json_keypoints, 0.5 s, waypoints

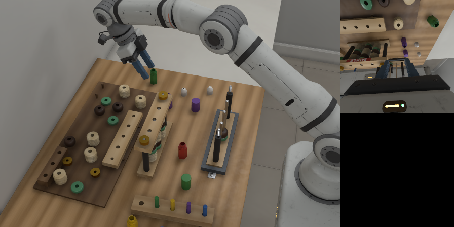R 634 -205 190, -48 0 -87, 1 -100 -1, 45. Base. Camera 274 777 1082, 19 -66 -72, -96 -27 -1
{"arm": {"points": [692.5, -205.2, 295.3, 634.2, -172.5, 190.6, 634.7, -237.1, 190.0]}, "base": [0.0, 0.0, 0.000]}

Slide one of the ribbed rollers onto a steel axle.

{"arm": {"points": [727.1, -216.1, 199.6, 668.9, -183.6, 94.7, 669.4, -248.2, 94.3]}}
